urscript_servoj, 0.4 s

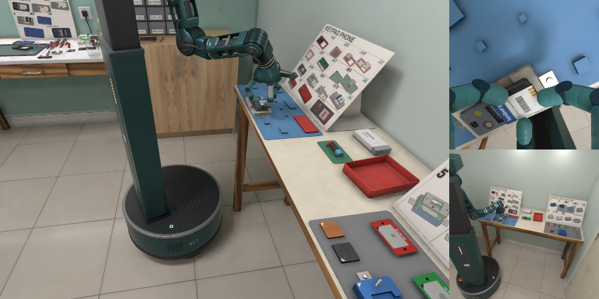R joints 63 8 98 38 -92 113, 305 -296 37, 0 0 -100, -98 -17 0, 37, tips 0 -29 137, 21 12 136, -23 13 137. Torso joints 749. Base. Camera -272 -1011 482, 40 70 -59, 87 -49 2
servoj([1.1070, 0.1437, 1.7060, 0.6680, -1.6022, 1.9675])
rq_move(192)
set_thumb([0.000, -0.029, 0.137])
set_index([0.021, 0.012, 0.136])
set_middle([-0.023, 0.013, 0.137])
set_torso([0.749])
set_base([0.000, 0.000, 0.0000])

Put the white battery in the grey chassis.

servoj([1.0718, 0.0906, 1.7342, 0.6616, -1.5744, 1.9734])
rq_move(218)
set_thumb([0.000, -0.025, 0.135])
set_index([0.018, 0.010, 0.134])
set_middle([-0.017, 0.009, 0.134])
set_base([0.000, 0.000, 0.0004])
